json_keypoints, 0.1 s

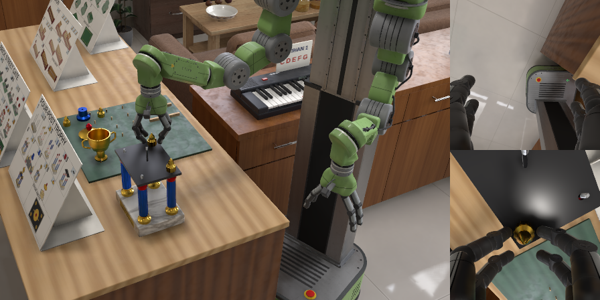R 520 -318 975, 2 2 -100, 60 -80 0, 32, tips 18 -24 147, 18 23 147, -18 23 146, -18 -23 147. L 383 252 908, 0 0 -100, 0 -100 0, 126, tips 18 74 147, 18 -74 147, -18 -74 147, -18 74 147. Base. Camera 1532 731 1956, -65 -49 -58, -63 78 4
{"right": {"points": [516.9, -320.4, 1094.5, 504.0, -297.3, 974.7, 535.2, -338.4, 974.5], "thumb": [18.2, -24.2, 146.8], "index": [18.4, 23.5, 147.0], "middle": [-18.4, 23.2, 146.5], "ring": [-18.4, -23.4, 146.8]}, "left": {"points": [383.7, 251.9, 1027.9, 383.5, 178.9, 907.9, 383.5, 325.0, 907.9], "thumb": [18.4, 74.0, 146.6], "index": [18.4, -74.1, 146.5], "middle": [-18.4, -74.1, 146.5], "ring": [-18.4, 74.1, 146.5]}, "base": [0.0, 0.0, 0.000]}

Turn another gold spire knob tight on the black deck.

{"right": {"points": [525.8, -326.6, 1094.7, 503.0, -312.5, 974.9, 550.5, -333.5, 974.6], "thumb": [18.2, -24.8, 146.8], "index": [18.4, 23.6, 147.0], "middle": [-18.4, 23.6, 146.6], "ring": [-18.4, -24.0, 146.8]}, "left": {"points": [383.8, 251.9, 1027.8, 383.6, 178.8, 907.9, 383.6, 324.9, 907.8]}}
